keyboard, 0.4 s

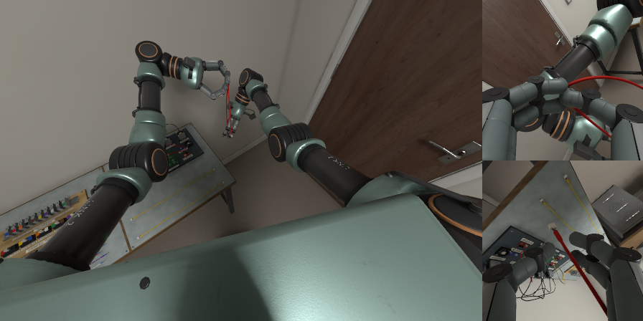R -64 558 471, -44 80 -42, 9 -42 -90, 15, tips 0 -17 145, 12 15 147, -12 15 147. L -37 321 472, 96 27 -10, -25 62 -75, 0, tips 0 6 130, 12 -3 131, -12 -3 131. Base. Camera 812, 0 86 51, 100 0 0

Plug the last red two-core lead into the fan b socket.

R> d1
